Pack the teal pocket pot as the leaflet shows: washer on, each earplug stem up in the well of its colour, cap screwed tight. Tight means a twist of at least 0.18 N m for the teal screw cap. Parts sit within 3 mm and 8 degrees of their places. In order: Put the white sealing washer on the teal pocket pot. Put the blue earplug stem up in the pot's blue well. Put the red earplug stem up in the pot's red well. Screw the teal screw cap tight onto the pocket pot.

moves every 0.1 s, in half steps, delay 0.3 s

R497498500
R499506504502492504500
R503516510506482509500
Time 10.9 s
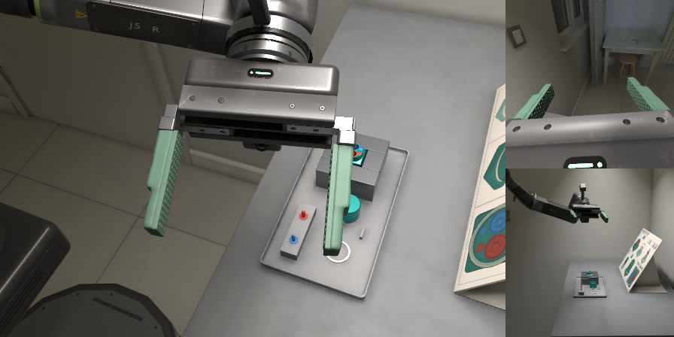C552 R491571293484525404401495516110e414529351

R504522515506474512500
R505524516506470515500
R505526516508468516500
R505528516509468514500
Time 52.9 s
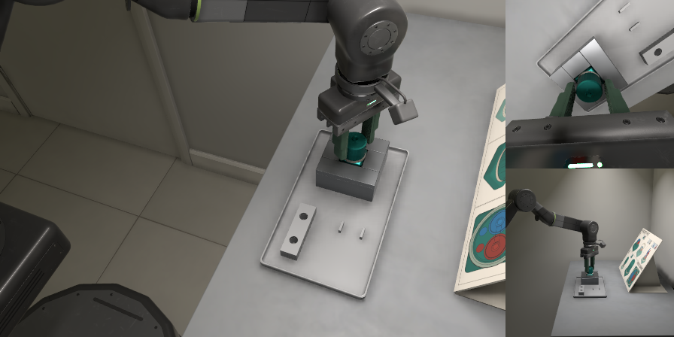C552 R525649376500600500422500438043e440554371

R496496499500404500500
R497498500500442500500
R498498499500480500500
hold
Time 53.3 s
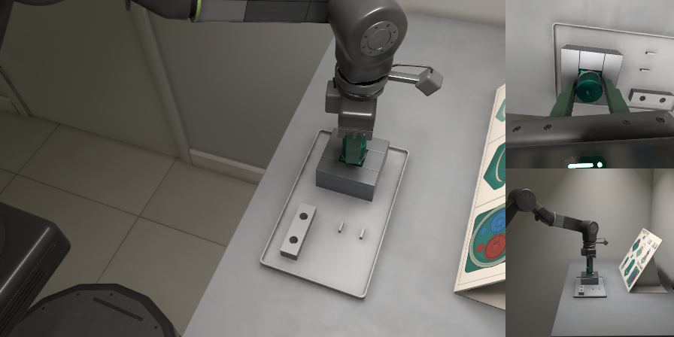C552 R525649376500600501479500402043e440554371

hold
R497498500501502498486
hold
hold
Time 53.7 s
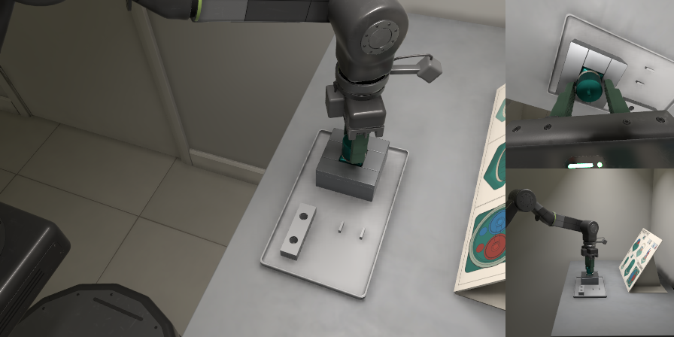C552 R525649376499600500506500400043e440554371

hold
hold
hold
R498498499500506500500
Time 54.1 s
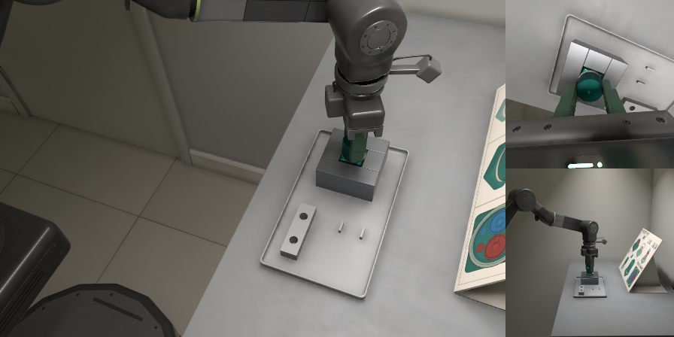C552 R525649376500600501505501400036e440553371

R498498499500542500490
R498498499500582500500
R497498498498600499500
R497498498498602499500
R497498498500602500500
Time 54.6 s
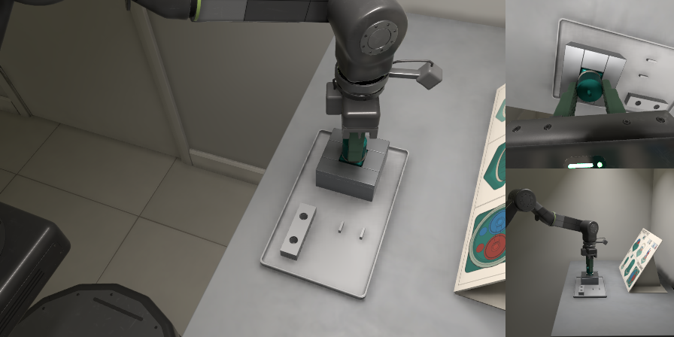C552 R525649376500600501482501402036e440554371

R497498498499602502500
R497498498499602502500
R498498499500602500500
R497498498500602500500
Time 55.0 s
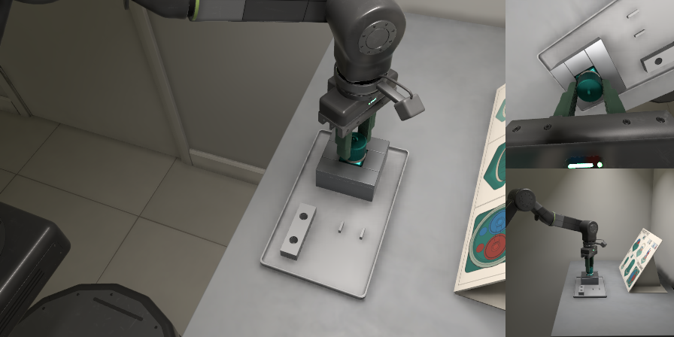C552 R525649376501600501424501435036e440553371

R497498498500602500500
R497500498500602500500
R497500498499602502500
R497498498499602502500
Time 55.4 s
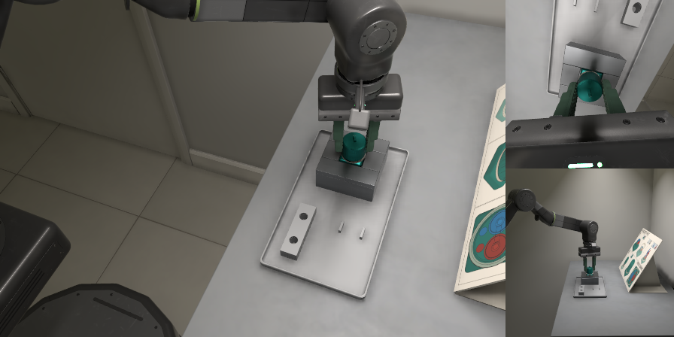C552 R525649376500600500402500517036e440553371

R497498498500602500500
R496498499500602500500
R496498499500602500500
R496498499500602500500
